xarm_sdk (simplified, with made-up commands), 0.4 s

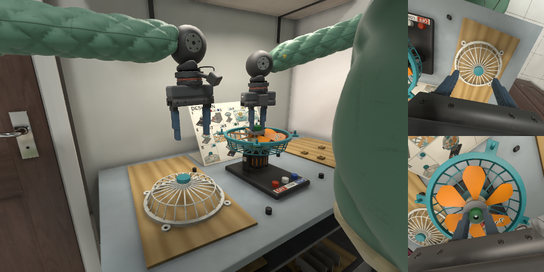R 665 -115 987, 0 0 -100, -8 -100 0, 29. L 544 149 1018, 0 0 -100, -25 97 0, 74. Base. Camera 66 250 1139, 93 -26 -26, -28 -96 -3
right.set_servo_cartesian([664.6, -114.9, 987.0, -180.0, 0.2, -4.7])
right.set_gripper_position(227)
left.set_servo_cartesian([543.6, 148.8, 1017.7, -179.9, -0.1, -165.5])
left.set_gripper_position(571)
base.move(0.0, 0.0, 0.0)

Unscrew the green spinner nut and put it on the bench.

right.set_servo_cartesian([663.9, -115.1, 988.5, -179.5, 0.1, 47.1])
right.set_gripper_position(134)
left.set_servo_cartesian([543.4, 148.7, 1017.7, -179.9, -0.1, -165.5])
